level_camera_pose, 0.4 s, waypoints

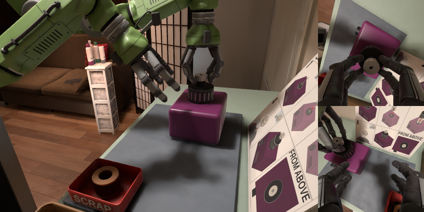R 10 163 489, 63 77 4, 6 0 -100, 100, tips 18 -58 146, 18 58 147, -18 58 147, -18 -58 147. L 117 192 616, 0 100 0, 100 0 8, 33, tips 18 25 147, 18 -25 146, -18 -25 147, -18 25 147. Base. Camera 382, -2 42 91, 100 4 0
R502541372563577504506500400100t500500500i500500500m500500500r500500500 L529548404500600500600500508033t500500500i500500500m500500500r500500500 B500500500

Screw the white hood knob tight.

L529548404500600500599500511025t500495500i500504500m500505500r500494500
